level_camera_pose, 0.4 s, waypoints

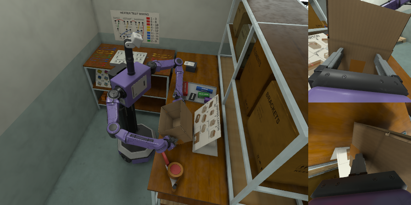R 147 1153 713, 58 60 55, -52 -25 82, 0. L 193 1144 1004, -10 -1 -99, -85 52 8, 94. Base. Camera 1276, -1 72 69, 100 1 0
R537788428558560555448475582000 L548786501490499401415552508094 B500500500

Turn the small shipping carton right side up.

R537794430557559557446475580000 L547792500490500401403520510094
